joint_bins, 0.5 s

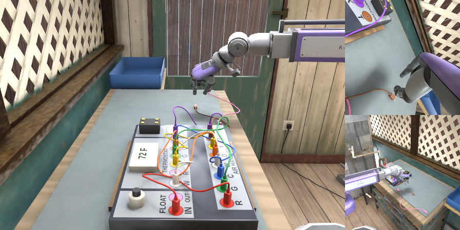R joints 14 88 38 -12 -46 -19, 667 -186 119, 1 -41 -91, 100 3 0, 9, tips 15 28 122, 15 67 123, 6 36 87, -9 32 78, -18 32 70. Torso joints 686. Base. Camera 790 829 467, -2 -92 -40, -100 2 0

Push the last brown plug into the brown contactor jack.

147 112 150 108 148 133 24 128 128 128 128 128 128 128 128 128 128 128 128 128 128 128 128 128 128 128
